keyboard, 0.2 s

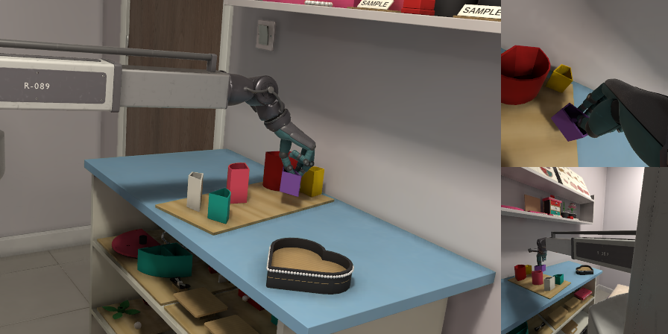R 143 399 1430, 0 100 1, 97 0 24, 0, tips 15 42 121, 24 55 121, 6 55 122, -8 29 65, -17 31 56. Base. Camera 490, 2 27 96, 100 -8 0

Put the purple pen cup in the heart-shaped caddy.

> a2 r8 s36 q8
